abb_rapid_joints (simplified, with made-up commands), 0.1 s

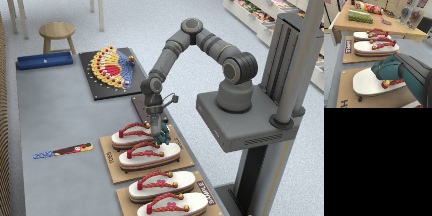R joints 74 77 73 123 -50 43 -17, 363 84 69, -42 23 -88, 62 78 -10, 0, tips 29 54 85, 17 35 54, 5 35 55. Torso joints 590. Base. Camera 733 1031 984, -27 -75 -60, -95 31 5
MoveAbsJ [74.1,77.4,73.1,123.0,-49.6,42.8,-17.0], v10, fine, tool0;
g_MoveTo 0.0;
Set_thumb [29.3,54.3,85.2];
Set_index [16.8,35.2,53.7];
Set_middle [4.7,34.5,55.4];
Set_torso [589.9];
Set_base [0.0,0.0,0.0];

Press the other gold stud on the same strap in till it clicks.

MoveAbsJ [76.7,79.3,72.3,121.1,-49.6,45.7,-20.9], v150, fine, tool0;
Set_thumb [28.4,54.9,85.2];
Set_middle [4.7,33.5,53.4];
Set_base [0.0,-0.1,0.0];
